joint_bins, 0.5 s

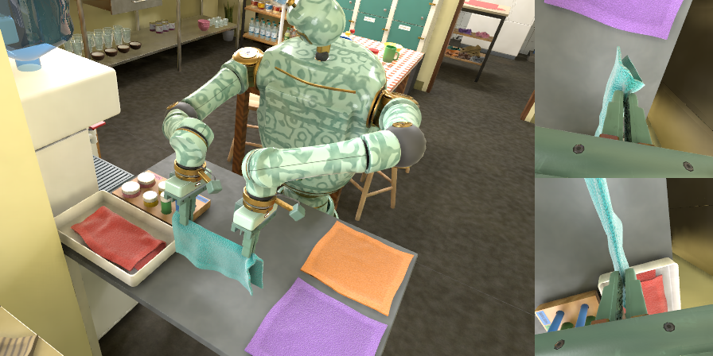R joints 85 10 -55 71 108 -137 11, 620 -73 177, 12 1 -99, 99 0 12, 6. L joints 117 19 -110 76 -105 88 -61, 621 103 181, 14 0 -99, 99 1 14, 4. Torso joints 230. Base. Camera 1160 386 816, -73 -35 -58, -50 86 11

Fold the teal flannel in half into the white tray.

128 128 128 127 127 128 127 16 128 128 128 127 128 128 127 0 128 128 128 128
